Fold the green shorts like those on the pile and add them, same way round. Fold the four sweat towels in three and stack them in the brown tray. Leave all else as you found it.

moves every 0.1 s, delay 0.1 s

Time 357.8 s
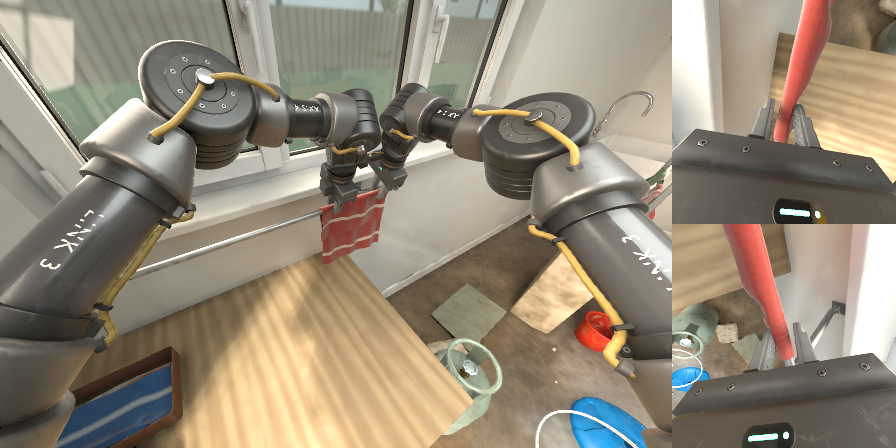C539 R531595405488593535454464581026e560529322 L497594385488593535546536419027e460518321 E503539

R494497507502500500497
R494497507502500500497 L493497508501500500497
R494497507502499501497 L493497508501500501497
R494497508501499501497 L493497508502499501497
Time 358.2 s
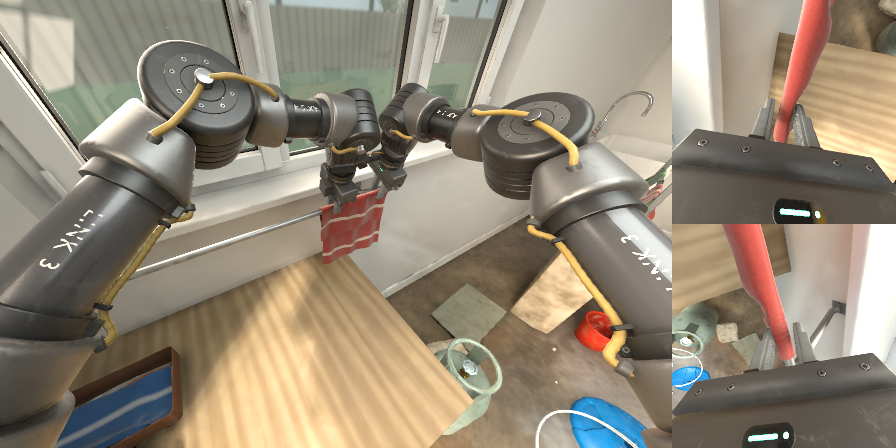C539 R531595405488593535454464581026e559529322 L497594385488593534546536419027e460518321 E503539

hold
R494497508502500500497 L493497508502499500497
L493498509502500500497
L493497509502500500497
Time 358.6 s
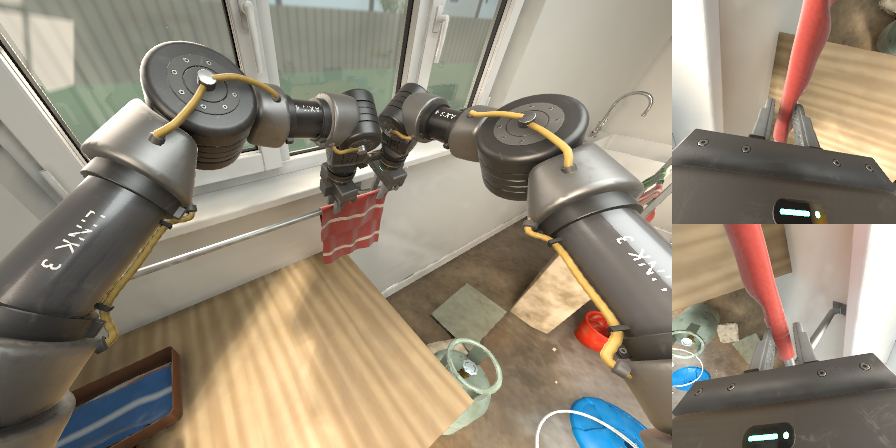C539 R531595405488593534454464581026e559529322 L497594385488593534546536419026e460518321 E503539

R494497508502500501497 L493497508502500501497
R494497508502500501497 L493498509502499501497
L493497509502499500497
R494497508502499501497 L493497509502499500497
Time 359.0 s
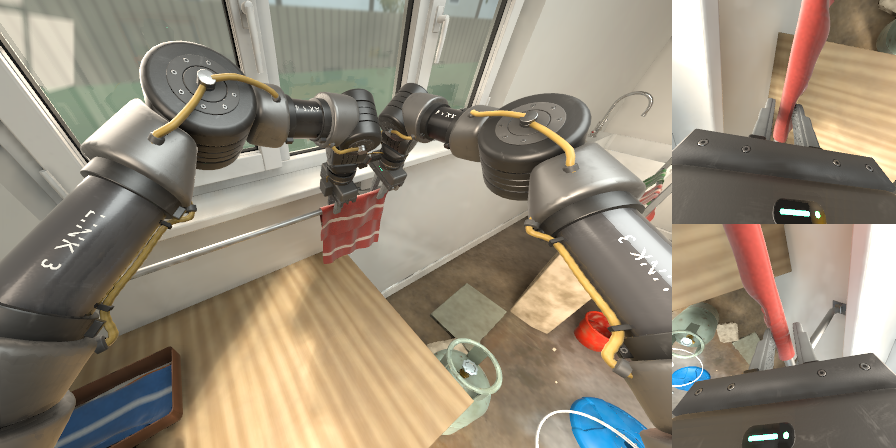C539 R531595405488593534454464581025e559529322 L497594385488593534546536419026e460518321 E503539

R494497508502500501497 L493498509502499500497
hold
L493498509502500501497
R494497508502499501497 L492498509502500501497
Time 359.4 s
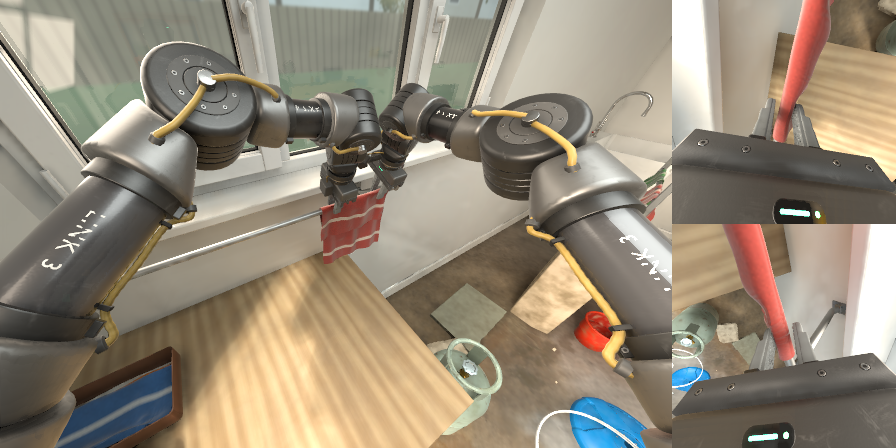C539 R531595405488593534454464581025e559529323 L497594385488593534546536419025e460518321 E503539

L492497509502499500497
R494497508502500501497 L492497509502499500497
R494497508502500500497
L493498509
